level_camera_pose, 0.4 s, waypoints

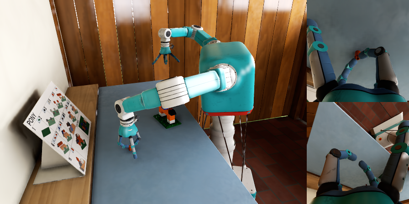R 64 452 1583, 0 100 0, 8 1 -100, 11, tips 0 -13 111, 96 0 108, 0 12 111, -92 0 112. L -144 633 855, 0 100 0, 94 0 35, 10, tips 0 12 111, 96 0 109, 0 -12 112, -94 0 111. Base. Camera 651, -2 43 90, 100 5 0
R516613646500600500508501400011t500500500i500500500m500500500r500500500 L464658464500600500594500535010t500500500i500500500m500500500r500500500 B500500500

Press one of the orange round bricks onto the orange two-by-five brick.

R516613646500600500508501400012r497500497 L464657464500600500594500535000t500491494i491500507m500513490r508500506
